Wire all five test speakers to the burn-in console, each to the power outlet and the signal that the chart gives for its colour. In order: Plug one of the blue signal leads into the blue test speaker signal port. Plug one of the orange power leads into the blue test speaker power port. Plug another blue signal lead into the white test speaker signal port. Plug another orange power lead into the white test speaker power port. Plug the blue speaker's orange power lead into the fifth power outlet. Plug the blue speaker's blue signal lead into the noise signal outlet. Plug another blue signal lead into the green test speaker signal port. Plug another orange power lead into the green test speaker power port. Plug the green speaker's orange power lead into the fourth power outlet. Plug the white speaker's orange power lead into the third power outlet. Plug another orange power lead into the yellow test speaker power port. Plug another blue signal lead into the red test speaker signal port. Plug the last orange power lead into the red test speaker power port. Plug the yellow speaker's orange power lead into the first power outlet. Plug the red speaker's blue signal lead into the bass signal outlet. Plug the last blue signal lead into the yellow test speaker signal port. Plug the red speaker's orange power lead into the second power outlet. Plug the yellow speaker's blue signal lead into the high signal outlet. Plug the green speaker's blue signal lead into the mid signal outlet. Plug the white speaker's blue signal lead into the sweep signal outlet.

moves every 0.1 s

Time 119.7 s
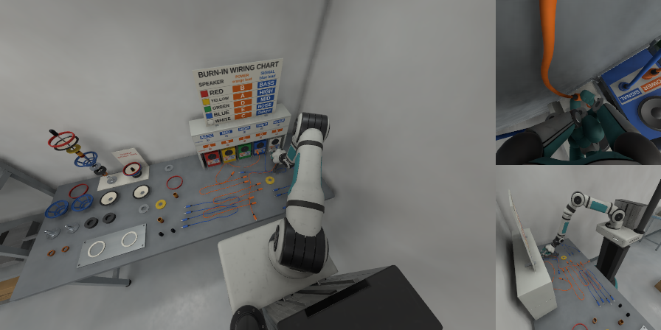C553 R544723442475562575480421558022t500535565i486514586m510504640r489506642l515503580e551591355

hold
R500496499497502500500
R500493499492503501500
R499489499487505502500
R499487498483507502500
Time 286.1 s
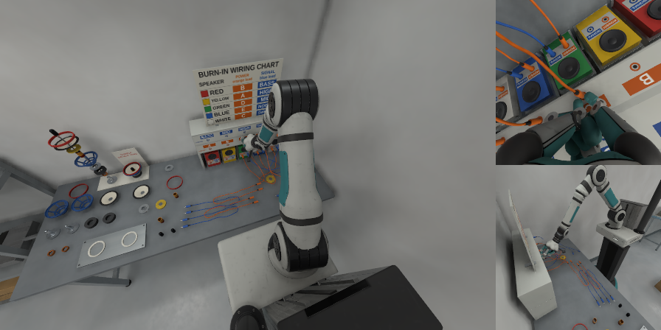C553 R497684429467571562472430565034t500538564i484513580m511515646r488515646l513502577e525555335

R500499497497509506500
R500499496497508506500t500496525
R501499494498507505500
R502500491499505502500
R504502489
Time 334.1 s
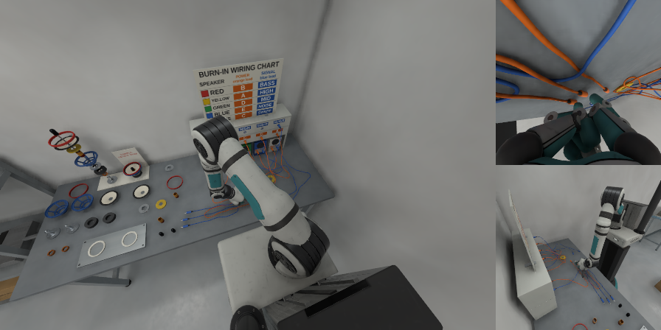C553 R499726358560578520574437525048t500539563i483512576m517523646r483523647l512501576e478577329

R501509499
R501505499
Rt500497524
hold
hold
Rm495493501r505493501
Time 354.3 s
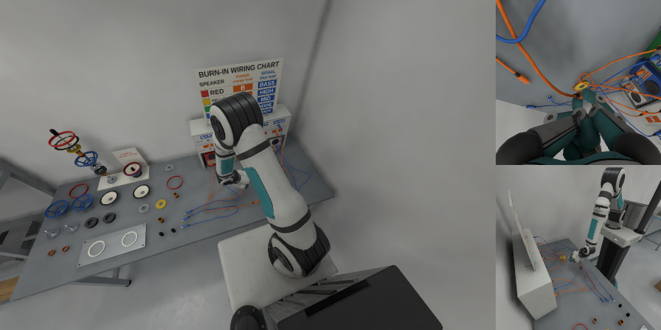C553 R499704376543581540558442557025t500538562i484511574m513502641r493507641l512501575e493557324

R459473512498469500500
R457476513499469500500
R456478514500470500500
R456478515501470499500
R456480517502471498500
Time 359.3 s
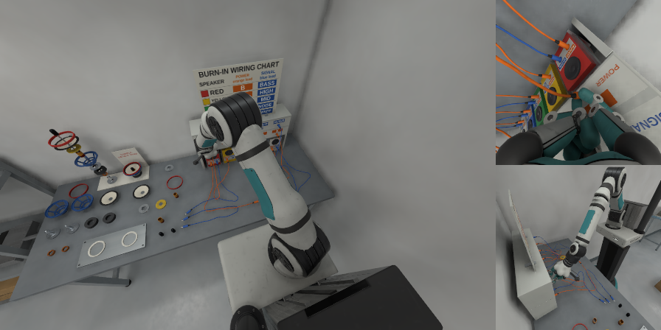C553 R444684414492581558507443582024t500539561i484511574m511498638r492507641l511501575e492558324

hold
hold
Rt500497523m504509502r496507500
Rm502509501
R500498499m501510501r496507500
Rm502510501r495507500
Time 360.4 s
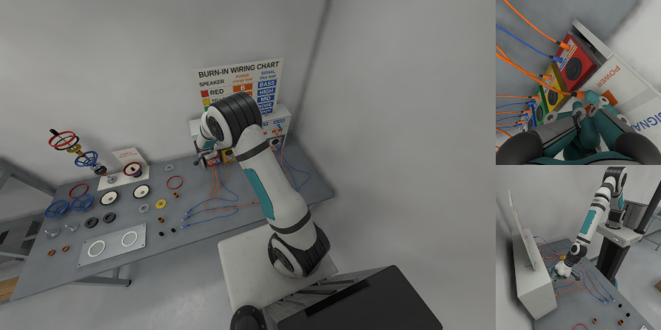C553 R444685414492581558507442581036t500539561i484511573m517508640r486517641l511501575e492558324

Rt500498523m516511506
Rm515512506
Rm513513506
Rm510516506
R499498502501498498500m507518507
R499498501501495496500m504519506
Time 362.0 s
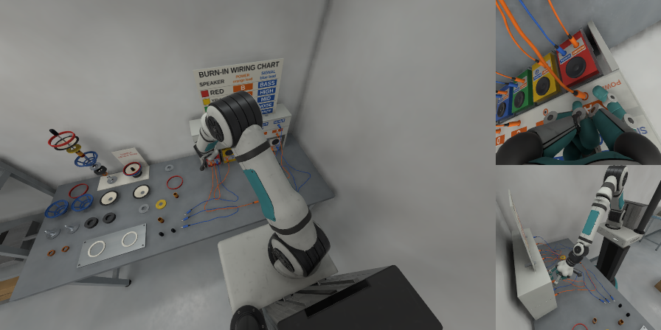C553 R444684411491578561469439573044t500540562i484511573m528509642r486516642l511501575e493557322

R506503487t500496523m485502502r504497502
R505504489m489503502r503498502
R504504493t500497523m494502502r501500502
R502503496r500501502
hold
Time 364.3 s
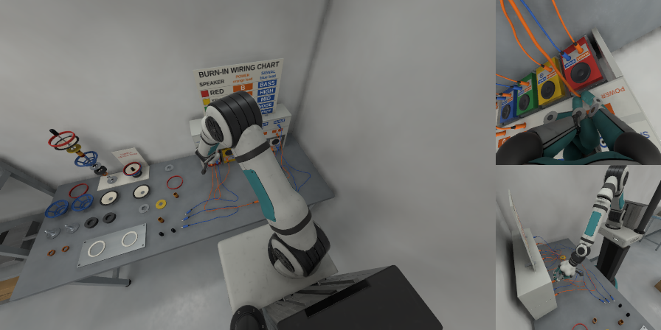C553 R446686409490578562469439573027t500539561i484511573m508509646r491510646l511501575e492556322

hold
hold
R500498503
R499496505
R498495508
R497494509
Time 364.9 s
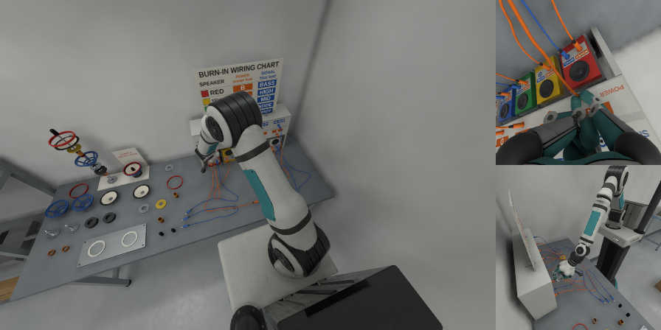C553 R445685410490578562469439573023t500538561i484511573m508504644r491505644l511501575e492557323

R497495510r504508502
R497495510m496506502r504510503
R498496509m497508503r503512504
R499497506
R499498506m497510503r503513505
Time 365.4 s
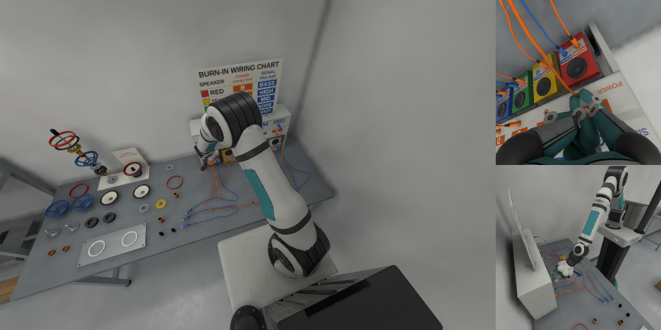C553 R444684413490578561469439573022t500538561i484511573m508502642r490502642l511501575e492557324

R499499506t500498523m498510504
hold
hold
R500500502
R501500499
R502501496
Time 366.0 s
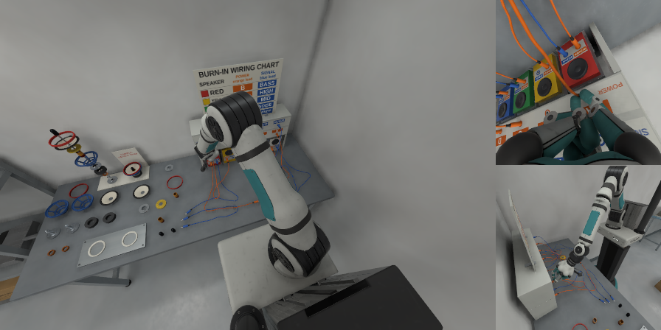C553 R445685411490578562469439573024t500539561i484511573m509505644r490506644l511501575e492557323

R502501495
R502500497m497505501r503508502
Rm496501500r504505501
Rm496499499r505503500
Rt500496523
Rm505507500r495507500
hold
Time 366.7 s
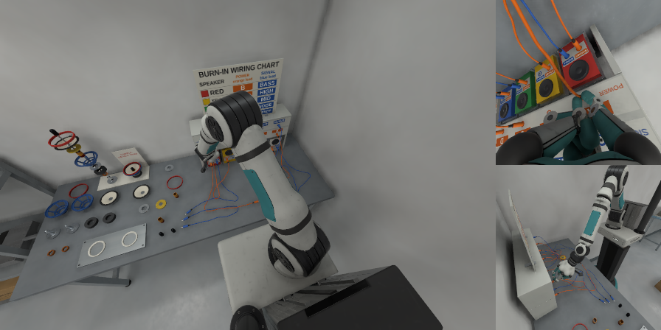C553 R445685410490578562469439573028t500539561i484511572m509509646r490510646l511501575e492556322

hold
Rt500498524m505507500r495507499
Rm505508500r495508500
Rr497507501
R501499499m502505501
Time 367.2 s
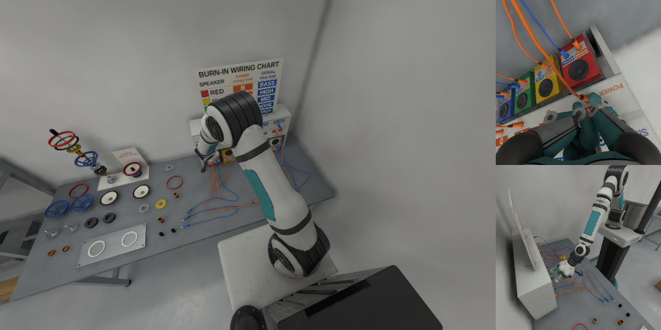C553 R445685410490578562469439573046t500540561i484511572m517520646r483521646l511501575e492556322

Rr500502501
hold
Rr501500500
hold
Rt500497523
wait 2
R502498498
R503496496
R504492492
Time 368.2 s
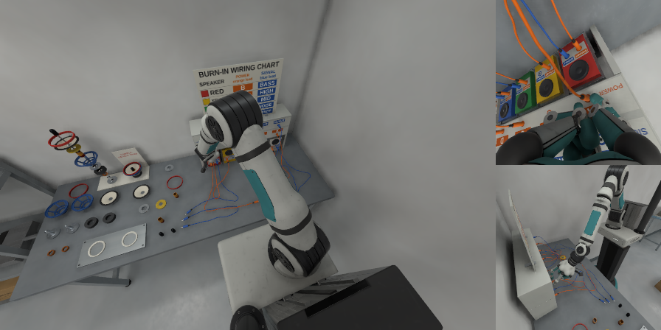C553 R445685409490578562469439573048t500540561i484511572m517523647r483523646l511501575e493556322

R504488488
R505484482500498500500
R506483476499496499500
R503489469497490498500
R498499465495482496500
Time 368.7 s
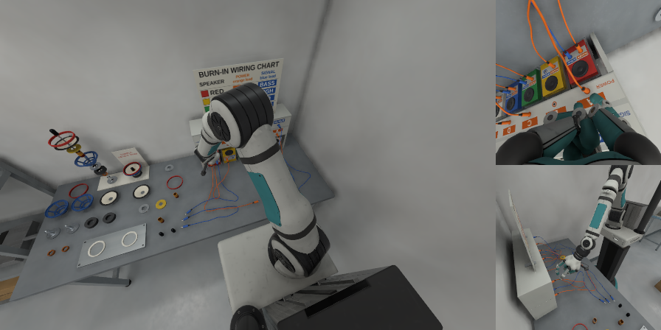C553 R447678399487579560463440571048t500539561i485511572m517523647r483523646l511501575e497548314

R492511463493472495500
R487520462491465494500
R483526461490460494500
R481529460490458496500
R483528463492461499500
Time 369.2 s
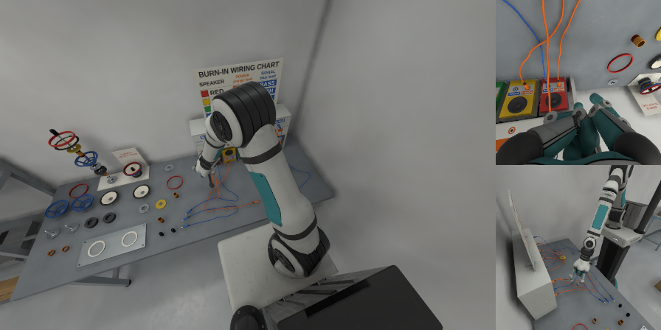C553 R438689378466589531420455541048t500540561i484510572m517523647r483523646l511501575e497549315

R484524467494464502500
R483524468494464504500
R481527465493461505500
R479530463493458507500
R477531462494456509500
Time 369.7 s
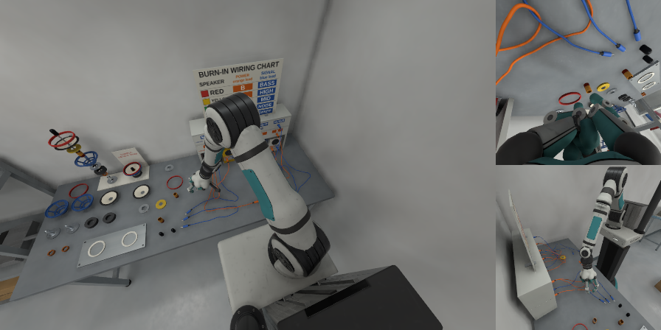C553 R428703358452587491414452485048t500539561i485510572m517523647r483523646l511501575e490560325

R478529464494458509500
R481525467494462509500
R485520474496470508500
R490514482497479507500
R494507490498488504500
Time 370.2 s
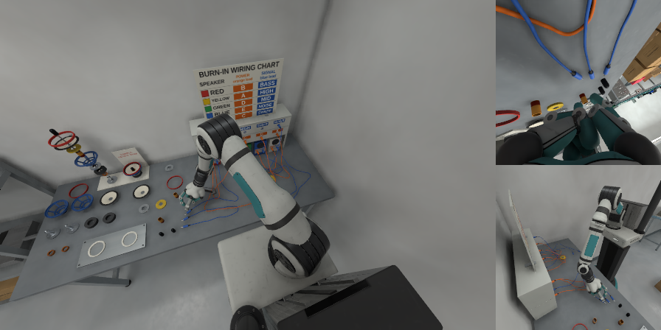C553 R418716342457579456444438444048t500540561i484510572m517523647r483523646l511501575e481578331

R498502496499495502500
hold
hold
R502505499500501500500
R503511499500503500500
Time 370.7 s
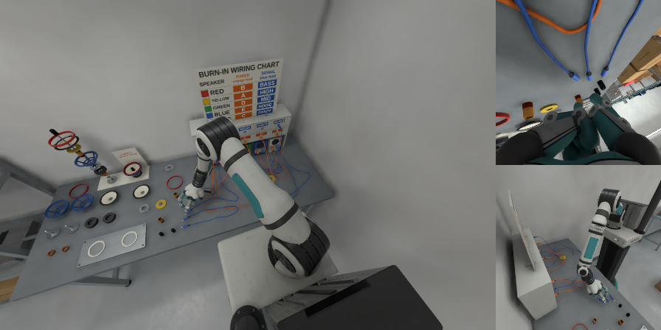C553 R418717341458578453448437443048t500539561i485510572m517523647r483523646l511501575e479580332

R504517500500504500500
R504520500501504500500
R503520499
R502516499
R502510499500501501500
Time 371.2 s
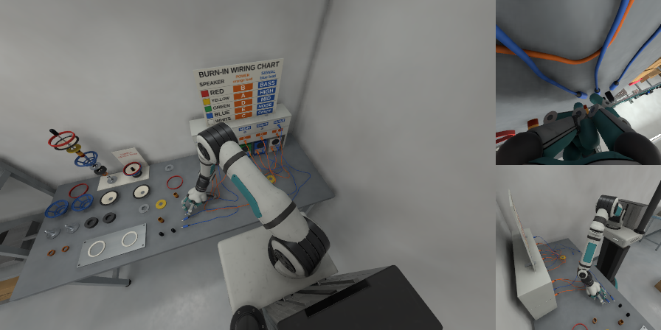C553 R419727341456578456445437445048t500539561i485510572m517523647r483523646l511501575e478587334

R501504500
R501501500
hold
hold
Rt500497523
Rm494493500r505493501
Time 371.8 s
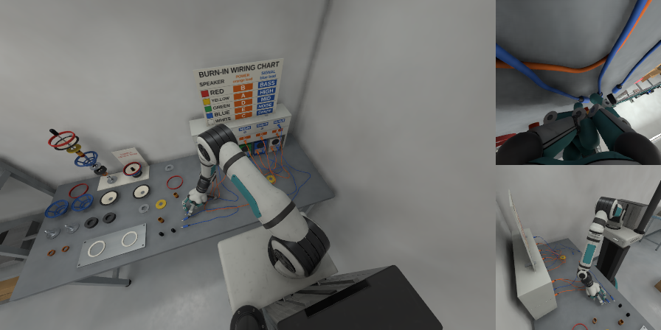C553 R419729341455578456445437445048t500540561i485510572m517523647r483523647l511501575e478589335

Rm494492500r506491499
Rm491489496r508489496
Rm490486492r510486492
Rm490487491r510486491
Rr510487490
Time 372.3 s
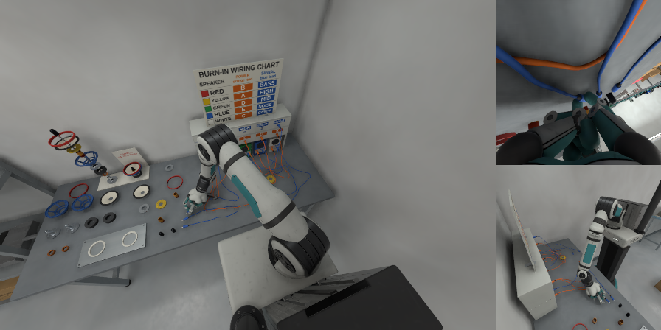C553 R418728341455577456445437446032t500539561i485510572m511513644r489512644l511501575e478588335

Rr511488490
Rr513489490
Rr514491490
Rr515492490
Rr514493491
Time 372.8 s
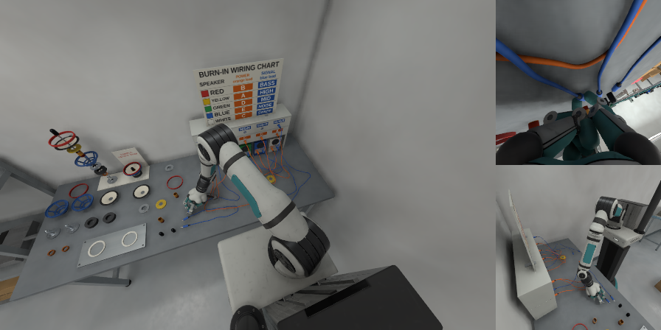C553 R418728341454577456445437446030t500539561i485510572m512511644r491509642l511501575e478588335

hold
hold
R503499499
R503496499
R502489499500501499500r513495493
R502479500501502499500m489498496r512497494
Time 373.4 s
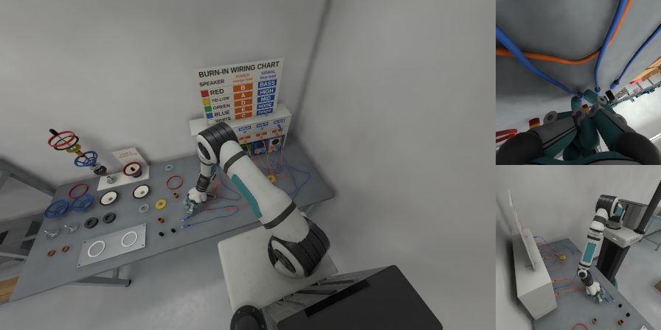C553 R419725341455578456444437446027t500539561i485510572m514508643r492506641l511501575e478586334

R505468501502506498500
R508460503503512497500
R512454506504519495500
R516452509505525494500
R519453514506529494500
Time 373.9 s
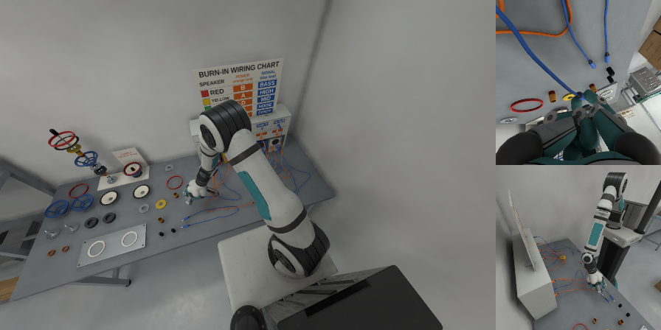C553 R424703345450584478424446464027t500539560i485510572m514508643r492506641l511501575e487563325

R521457519507531495500
R522461525507532496500
R523464529507533496500
R523466531506533497500
R522466532506533498500
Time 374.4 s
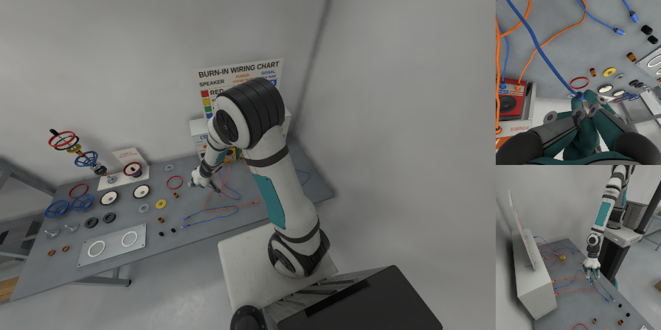C553 R436684361455587517412453508027t500540561i485510572m514508643r492506641l511501575e500544310

R522467533506533499500
R521468534507533500500
R519473537507533502500
R516478540507534503500
R513484544507533504500
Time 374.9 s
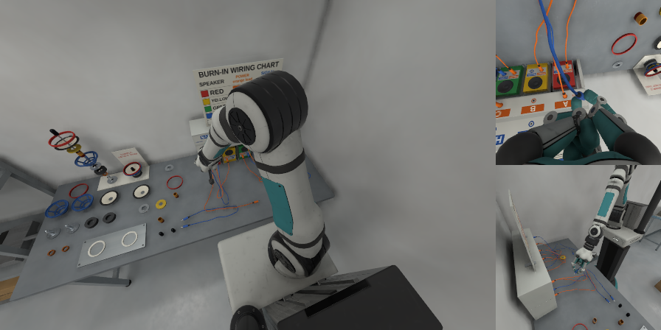C553 R446669382473582550433447552027t500539560i485510572m514508643r492506641l511501575e506538303

R510490545507531504500
R505494544506526504500
R501496540505520503500
R499497533503512501500
R497498525501506500500
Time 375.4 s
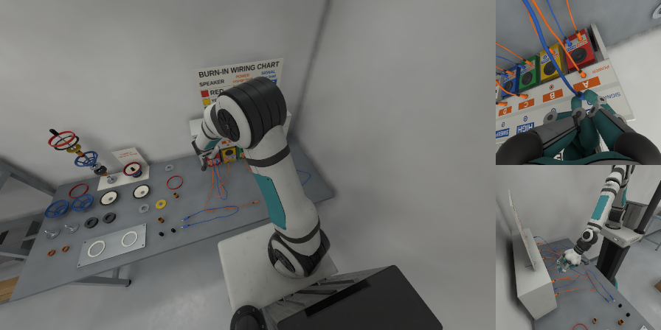C553 R448667403490577562458440568027t500540561i485510572m514508643r492505641l511501575e501544310

R497498516
R498499509
R499498504
R500499501
R501499500501500501500
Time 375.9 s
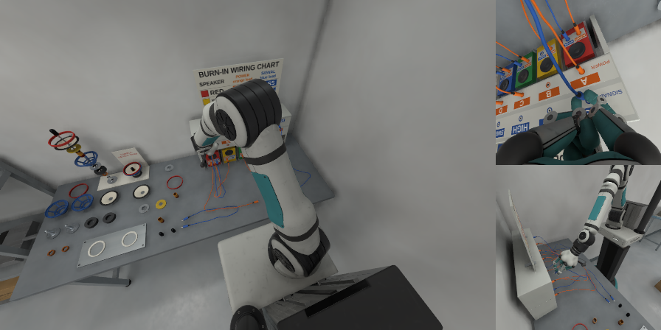C553 R447667406491577563459440568027t500539560i485510572m514508643r492505641l511501575e500546312

hold
hold
hold
hold
hold
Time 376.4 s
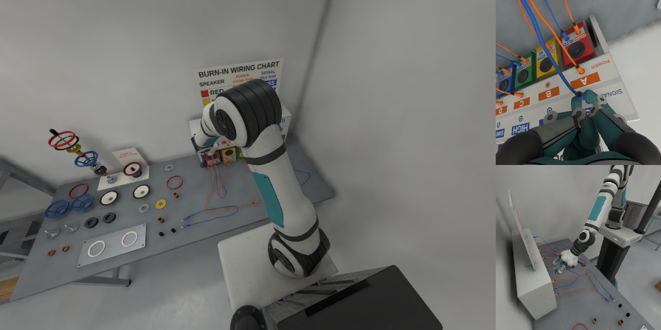C553 R447667407490577563459439568028t500540561i485510571m514508643r492505641l511500575e500546312

R500498503499499499500
R499497507498498497500
R499497510498497497500
R499497510498497498500
R500498508
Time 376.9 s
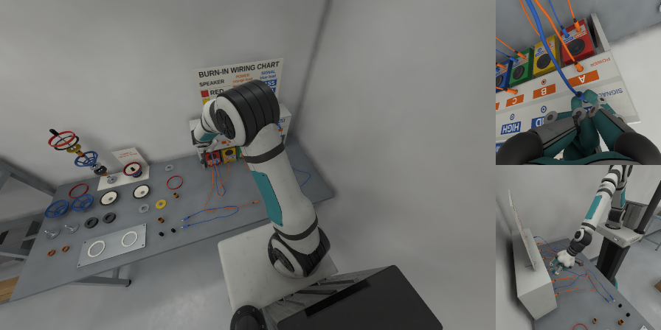C553 R446666411491579560454443568027t500539560i485510572m514508643r492505641l511501575e499547314

R500499506
R500499505
R499498505
R499498506
R499498505
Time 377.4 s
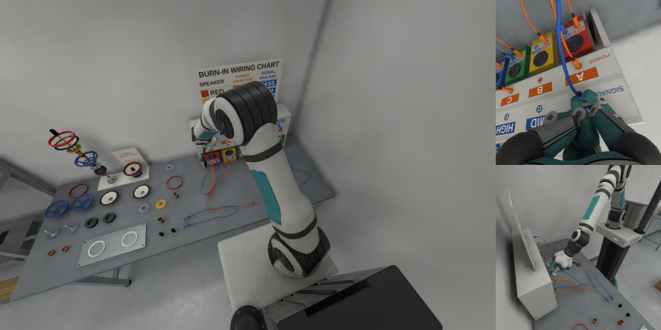C553 R445666414491579560454443568026t500539561i485510572m514507642r492504640l511501575e499549316

R500498504
hold
hold
hold
hold
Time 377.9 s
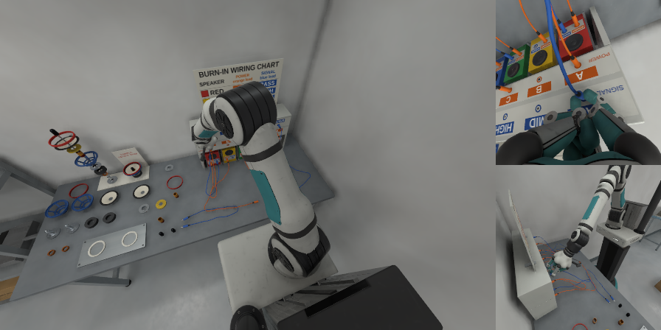C553 R444666415491579560454443568025t500539560i485510572m514506642r493502639l511501575e498549317

hold
hold
hold
R501499502
R501499504
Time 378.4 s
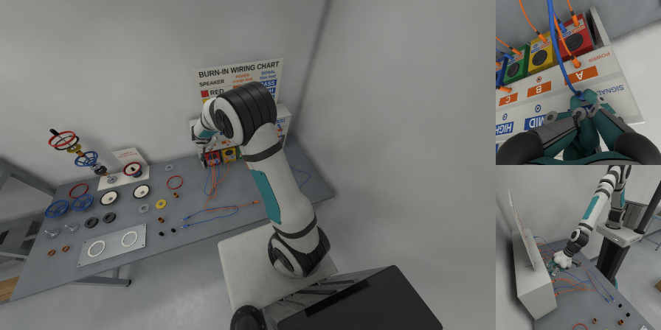C553 R444666415491579560454443568025t500539560i485510572m514505641r493502639l511501575e498549317

R501498505
R501499504
R501499501
R502499499501500500500
R502499498505499500500
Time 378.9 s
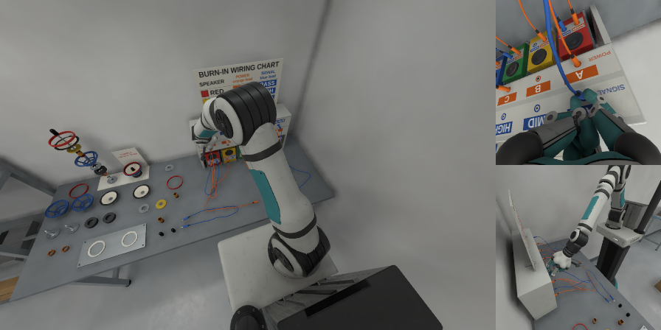C553 R445666415491579561453442567025t500539560i485510572m514505641r493502639l511501575e498549317

R503500498508499501500
R503500498509499502500
R502500498508498503500
R501499498505498503500
hold
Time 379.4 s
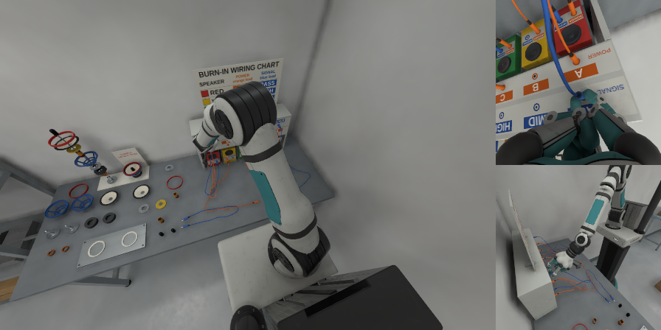C553 R445666415486570570454433558026t500539560i485510572m514506642r492503640l511501575e498549316

hold
hold
Rt500498523m504507500r495507500
Rr496507500
Rm504507500r496507500
Rm503507501r494510503
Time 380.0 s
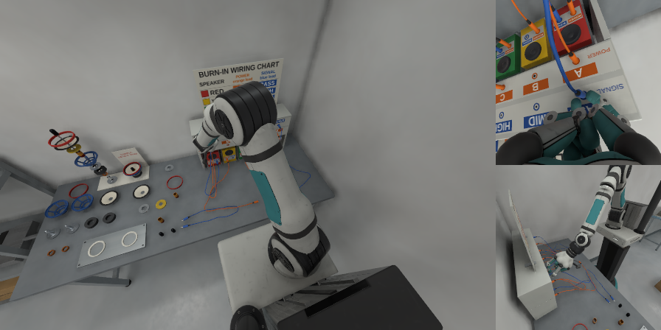C553 R445666415486570570454433558033t500539560i485510572m517512642r489509639l511501575e498549316

Rm498503503r497507505
Rm494500502r502502503
Rr507498501
Rm496499502r510497500
Rr510497500
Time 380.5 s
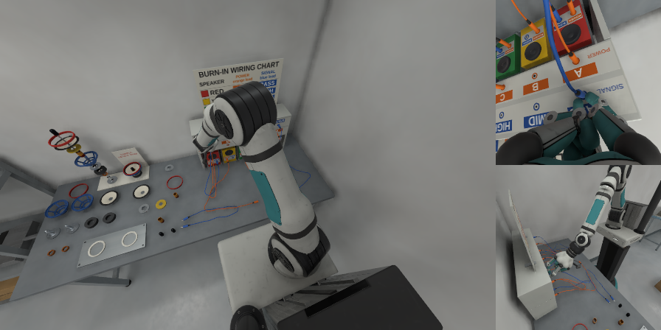C553 R445666415486570570454433558032t500540560i485510572m513514644r492512642l511501575e498549316

Rr500501503
Rr494503504
Rm498500500r488507506
Rr484509506
R501499499499502503500r493505502
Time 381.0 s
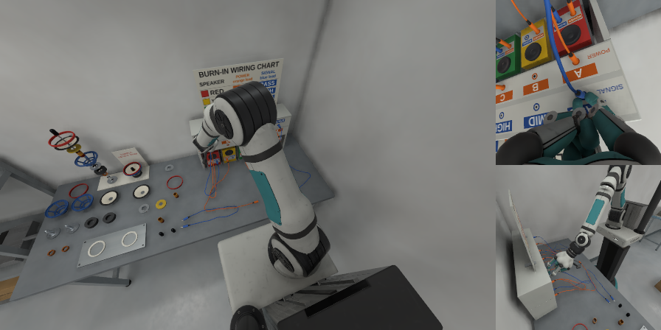C553 R445666415486570570454433558036t500540561i485510571m511515646r487514647l511500575e498549316

R502499500500500500500m499499500r496506500
Rm500499500r501506499
Rr505506498
Rm501499499r508506498
Rr510506499
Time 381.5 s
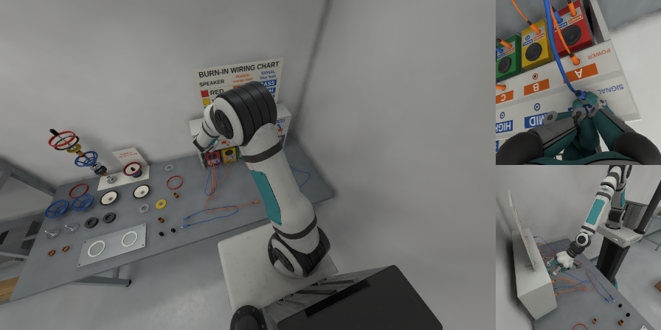C553 R445666415486570570454433558036t500540560i485510571m512515646r489515644l511501575e498549316

R500499500m500498498r508505502
R500498499498503505500r506500501
R500497499496507512500m499499499r501496501
R501497499495508514500t500496523m499500501r493493502
R501497497495507512500m500501501r490495502
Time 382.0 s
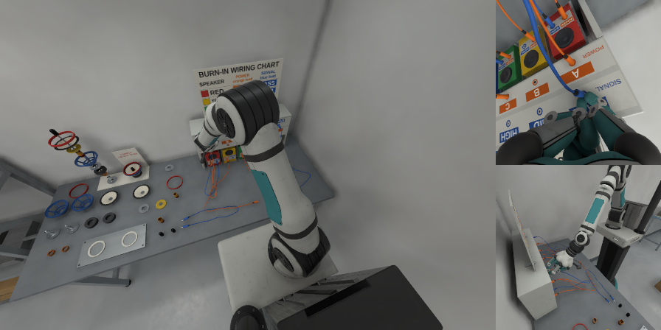C553 R444666414483571568468431564032t500539560i485510571m512513645r495514645l511501575e500548316

R502498493497505508500t500497523m500501501r488498502
R504500490498502505500r496502500
R505501487m499501501r501503500
R506501488500500501500r504503500
R505503488
